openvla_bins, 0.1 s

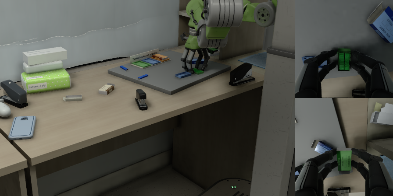R 284 -232 1939, -1 92 39, 84 -21 50, 32, tips 18 -23 146, 18 25 146, -18 24 146, -18 -23 146. L 204 -128 1818, -1 92 39, 79 -23 56, 41, tips 18 29 146, 18 -28 146, -18 -29 146, -18 28 147. Base. Camera 625, 1 -92 -39

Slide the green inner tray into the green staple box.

128 128 128 128 128 128 34 128 128 128 128 128 128 128 128 128 128 128 128 128 128 128 128 128 128 76 128 126 128 128 130 128 128 130 128 128 125 128 128 128 128
